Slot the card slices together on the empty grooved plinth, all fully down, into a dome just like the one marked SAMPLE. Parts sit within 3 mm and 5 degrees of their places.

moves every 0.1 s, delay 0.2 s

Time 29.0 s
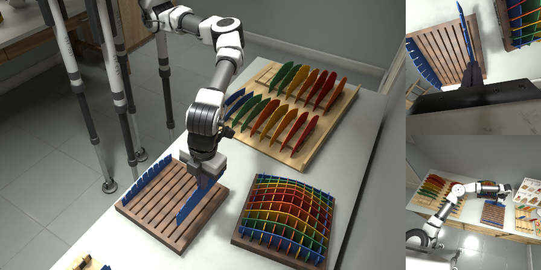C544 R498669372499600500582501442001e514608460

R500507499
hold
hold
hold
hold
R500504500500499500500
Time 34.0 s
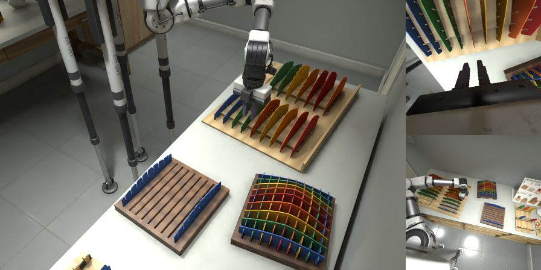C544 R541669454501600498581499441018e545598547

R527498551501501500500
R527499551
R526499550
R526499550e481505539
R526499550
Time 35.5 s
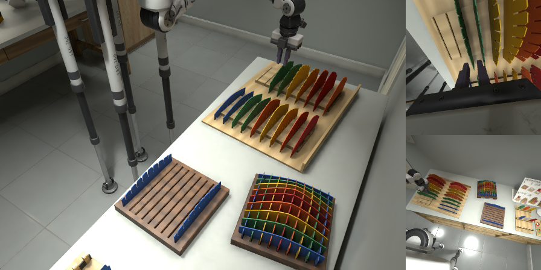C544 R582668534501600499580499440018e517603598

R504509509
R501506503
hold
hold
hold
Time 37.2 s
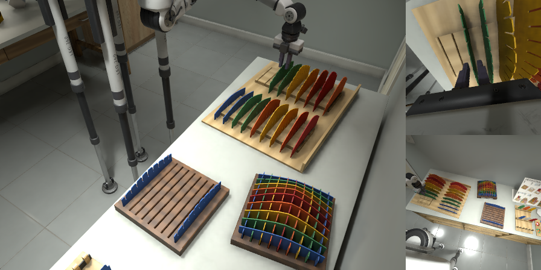C544 R586678541501600499580499440018e517608599

hold
hold
hold
hold
hold
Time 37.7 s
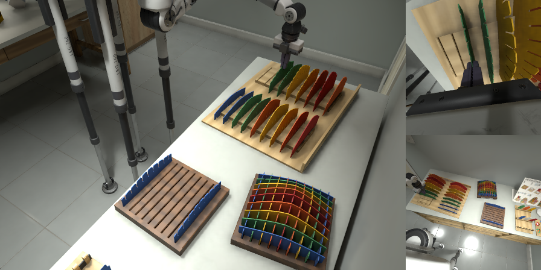C544 R586678541501600499579499439001e517608599

hold
R500494500
R500486500
R500474499
R498466497
R491461489
R482461480500499500500
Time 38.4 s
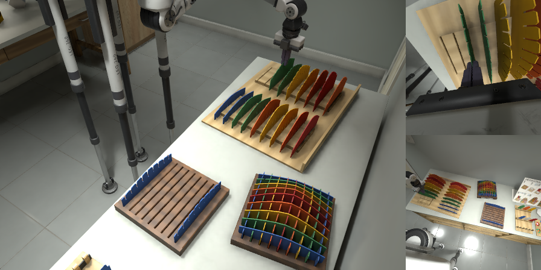C544 R586671541501600499579499439001e516603599

R473472469
R467485462
R465494458
R465497457
R464498457
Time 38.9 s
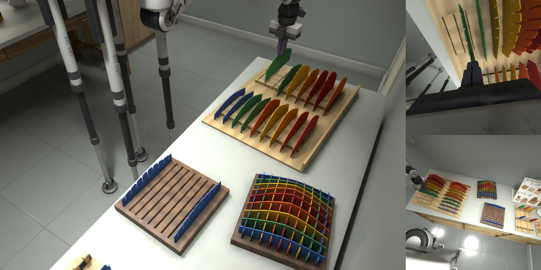C544 R573656526501600499580498440001e516594596

R464498457
R464498457
R464498458500499501500
R464498458
R464499458
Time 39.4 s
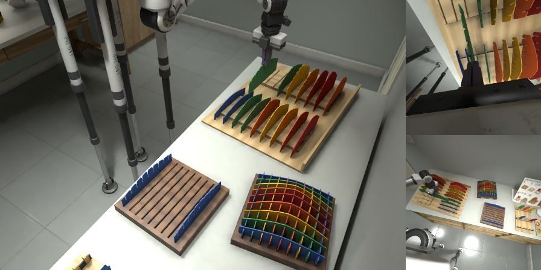C544 R555655503501600499580499440001e523590587

R464499457e523503469
R464498457e526511466
R465498457e524506461
R465498458
R464498458
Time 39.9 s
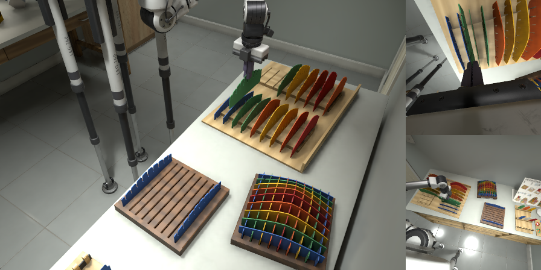C544 R535654480500600500580500441001e535590569

R464498458499499500500e516501450
R464498457e516509447
R464498457e512506445
R464499458
R464498458
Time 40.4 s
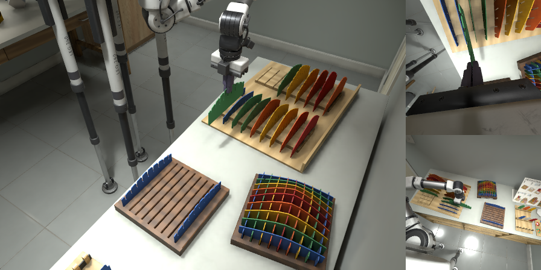C544 R516653458500600499581500441001e544590541

R464498458
R465498457
R465498457e491506443
R464498457500499500500e490515443
R464498458e486511446
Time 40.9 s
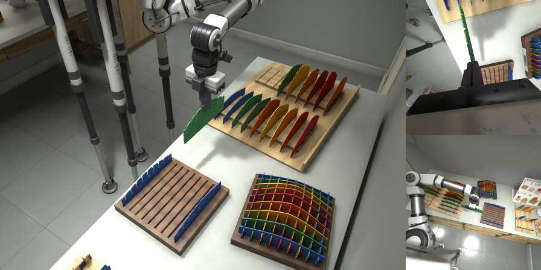C544 R498652435500600499581500441001e542589511

R464499458
R464498457499500500500
R464498457
R465499459
R467501461
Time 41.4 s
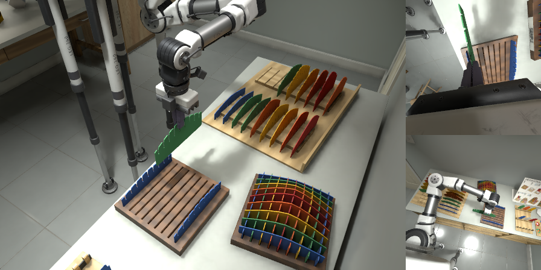C544 R478651412500600500582500442001e530591483

R472504467
R479508474499499500500
R488510485
R495510493
R499506498
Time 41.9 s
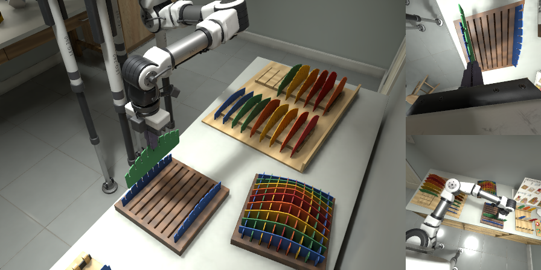C544 R464654395500600500582500443001e518594467

hold
hold
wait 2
R500506500
R500515500
R500526500500501501500
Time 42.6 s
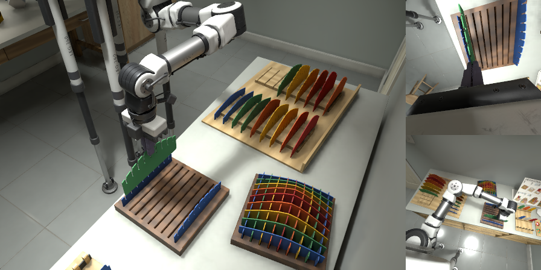C544 R463656394499600499582500443001e518595467

R500533500
R500532500
R500525500
R500518500
R500513500
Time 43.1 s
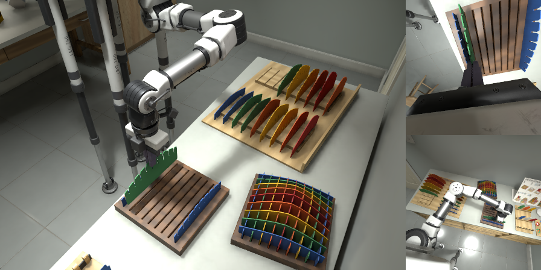C544 R463670394499600499582501442001e519603465

R500511500
R500511500
R500510500
R500508500
R500505500
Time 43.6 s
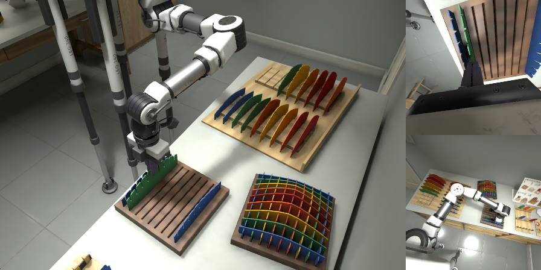C544 R463677394499600499582501442001e519606465

hold
hold
R500501500500500500510
R500501500500500500507
hold
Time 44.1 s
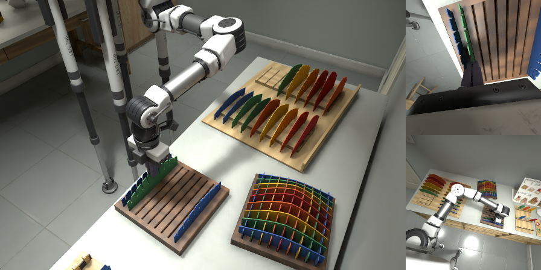C544 R463679394499600499582500442001e519606464

hold
hold
hold
hold
hold
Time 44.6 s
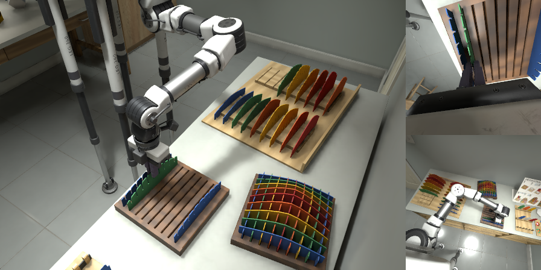C544 R463679394499600499582500442006e519606464

hold
hold
R500494500
R501485501
R505474504
R511468511500500500512
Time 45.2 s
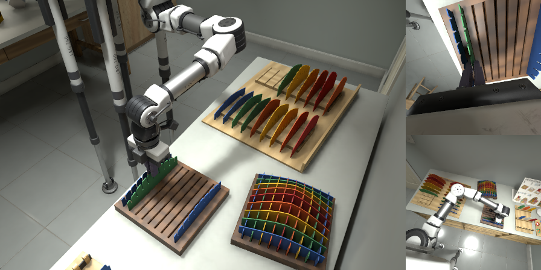C544 R463676394499600499582501442006e519605465

R522476523
R533488535
R538497541
R539499542
R539499542
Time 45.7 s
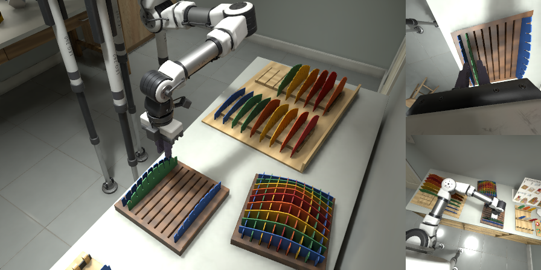C544 R476666408499600499582500442018e531598480

R539499542
R539500542501501500500
R539500542
R539500542
R539500542
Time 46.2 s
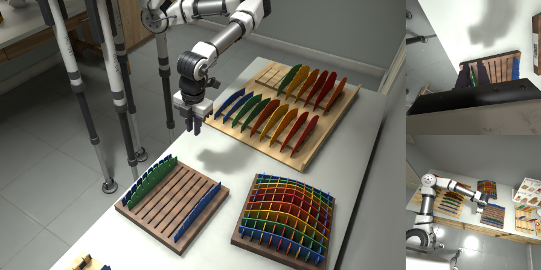C544 R496666430499600499581500442018e543596508

R539499541
R539499541e504504556
R539500542
R539500542
R539499541500501499500
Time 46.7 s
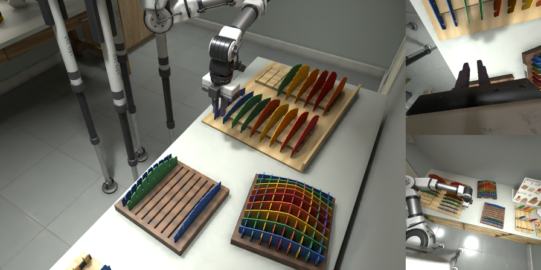C544 R517666452499600499581500441018e546597538

R538499541
R539500541
R539500541501500500500
R539500542
R539499542
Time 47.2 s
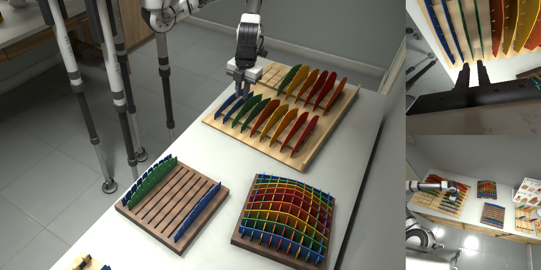C544 R538665474500600499580499441018e540599565

R539499541
R539500541
R539500542
R539499542
R539499541500501499500
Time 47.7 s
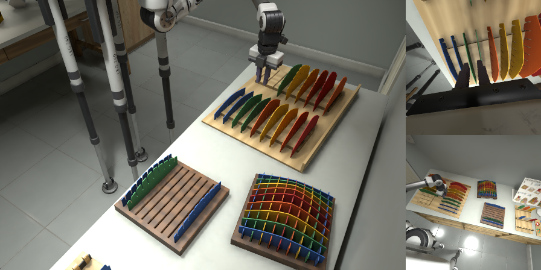C544 R558665497500600499580499441018e530601583

R539500541e489508515
R539500541
R539500541
R538500541
R536502539
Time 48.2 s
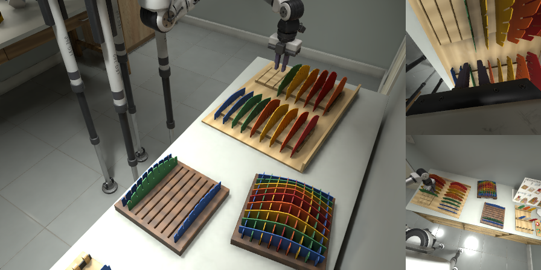C544 R579665519501600499580499440018e524604592

R531505532
R524509525501501500500
R514511515
R507510507
hold
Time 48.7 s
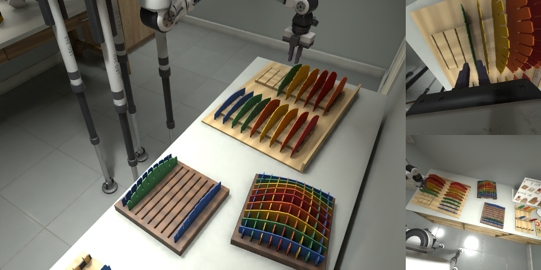C544 R593668534500600499579499439018e523607593

R500502500
hold
hold
hold
R500505500
R500511500
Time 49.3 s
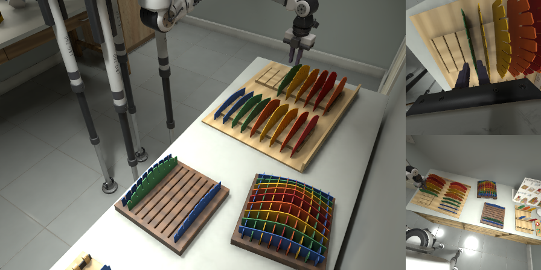C544 R594669535501600499579499439018e523608593

R500516500
R500518500
R500516500
R500511500
R500505500
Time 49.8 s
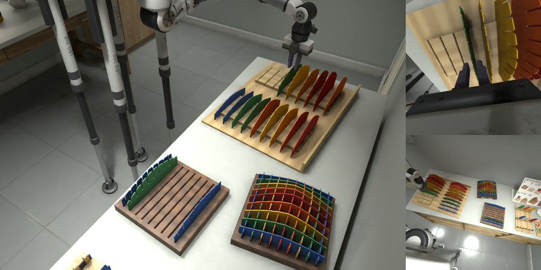C544 R594677535501600499579499439018e524612593

hold
hold
R500500500500500500482
hold
hold
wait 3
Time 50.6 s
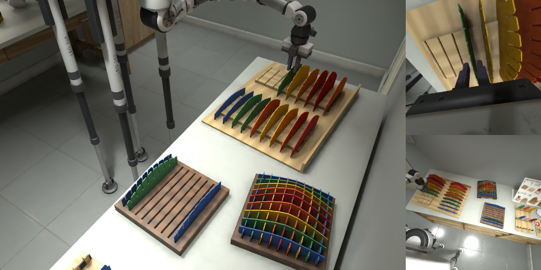C544 R594679535501600499579499439004e524612593

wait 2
R500494500
R500486500
R501475500
R500466499
R498456497
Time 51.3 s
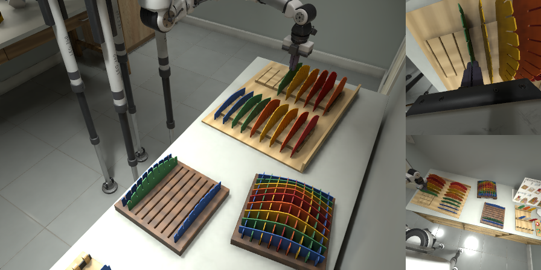C544 R594675535501600499579499439001e524609593

R495451493
R488456481500499500500
R480468468
R475482459
R472493456
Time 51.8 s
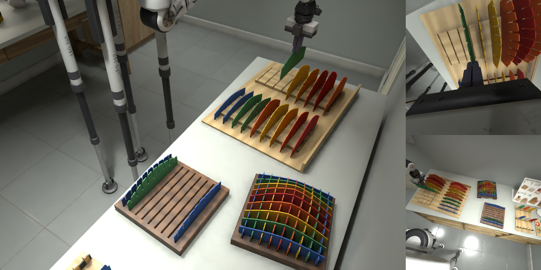C544 R590652529501600499580499440001e523598590

R471498454
R471499453
R470500453
R470500454
R471499454
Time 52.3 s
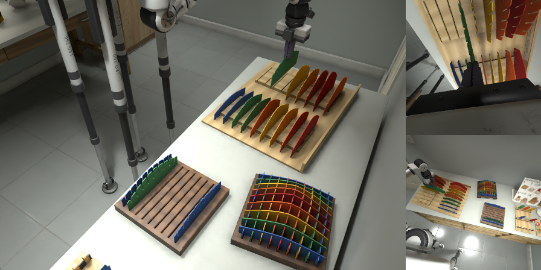C544 R575649505501600500580499440001e529594582

R471499454500499500500
R471499453
R470499453
R470499453
R471500454
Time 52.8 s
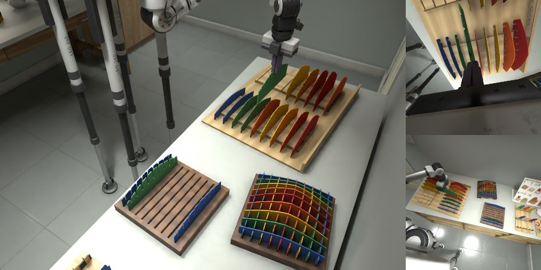C544 R560649480501600500580499441001e537590566

R471500454
R471499454
R470499453499499501500
R471499453
R471499454
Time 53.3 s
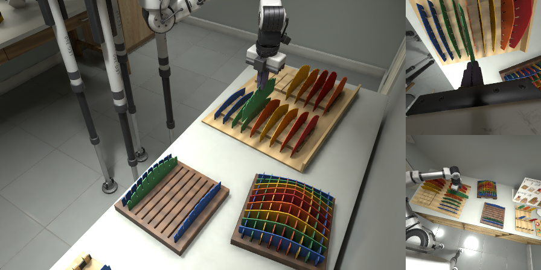C544 R544648456500600500580500441001e543588544

R471499454
R470499453
R470499453
R471500454
R471500454
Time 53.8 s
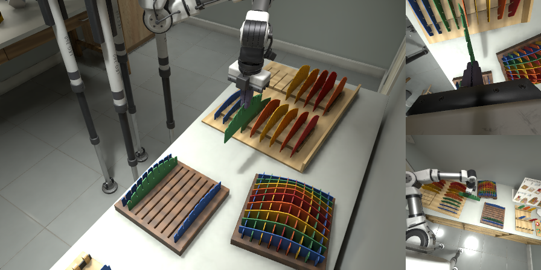C544 R529648430499600500581500441001e542587517

R471499453499499500500
R470499453
R470499453
R471499454
R471499454
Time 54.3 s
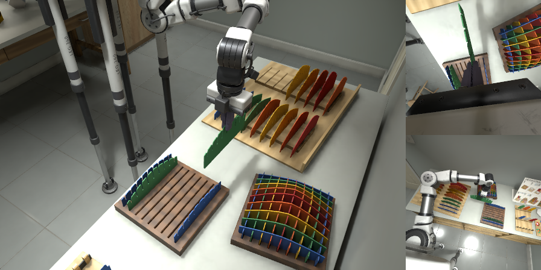C544 R513648406499600499581500442001e534589491

R471500454
R471503455
R473506458
R480513467
R487518478
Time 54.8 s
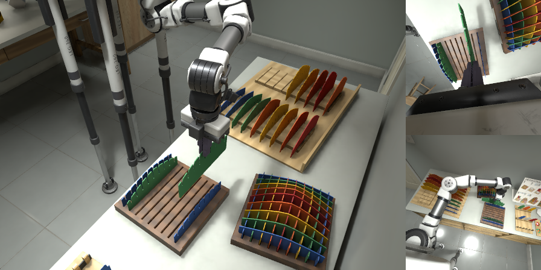C544 R498648381499600500581501442001e518593467

R494518489
R498513496
R500506499
hold
hold
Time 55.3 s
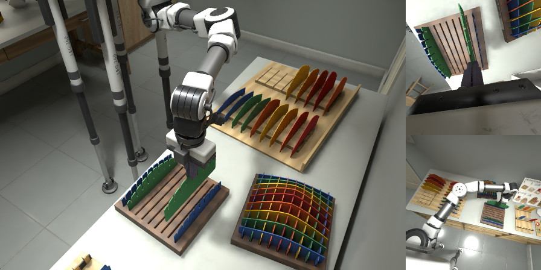C544 R493656373499600499581501442001e513598462

R501500500500499500500
hold
R500500500
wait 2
R500506500
R500515500
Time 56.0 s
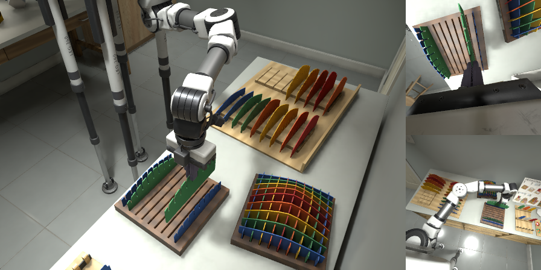C544 R493656373499600499582500443001e513598462

R500526500
R500533500
R500532501
R500525501
R500518500
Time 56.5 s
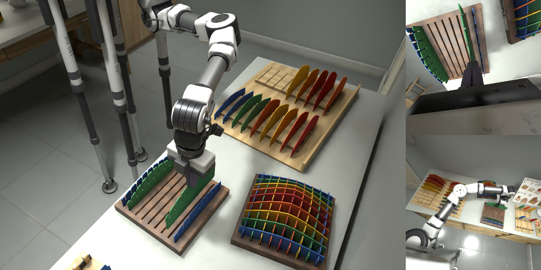C544 R493667373499600499582501443001e515604461

R500513500
R500512500
R500511500
R500510500
R500508500
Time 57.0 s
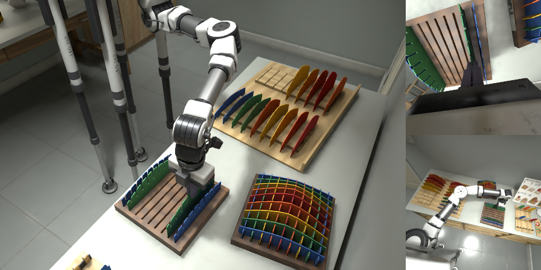C544 R492676373499600499582500443001e515608461

R500505500
hold
hold
R500501500500500500510
R500501500500500500507
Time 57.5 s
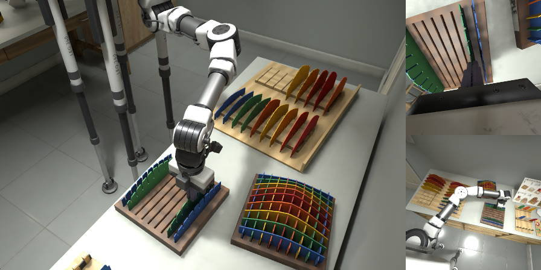C544 R492679373499600499582500443001e515609460

hold
hold
hold
hold
hold
hold
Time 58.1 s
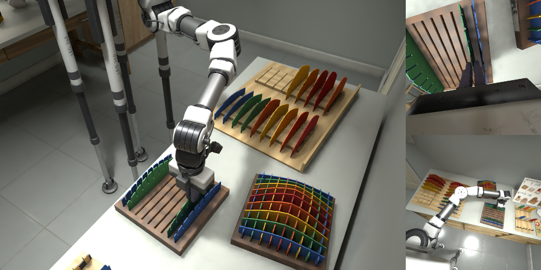C544 R492679373499600499582500443006e515609460

R500493500
R501485501
R504474505
R508468511500500500512
R518475525
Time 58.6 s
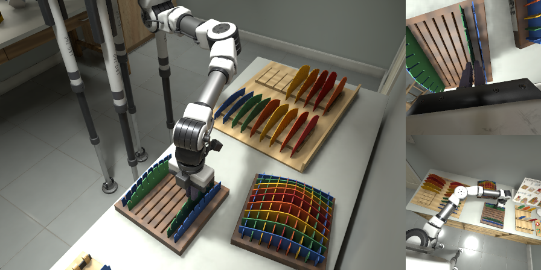C544 R493675373499600499582500443006e516606462

R527488538
R533496546
R533498547500501500500
R533499547
R533499546
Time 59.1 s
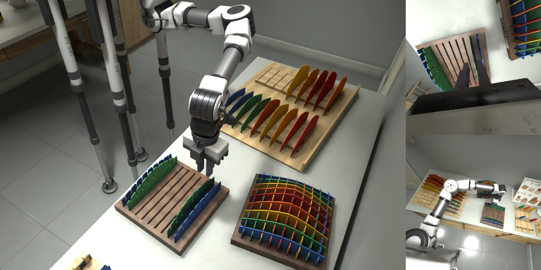C544 R505666391499600499582500443018e531599481

R533500546
R533500547
R533499547
R533499546
R533499546501501500500
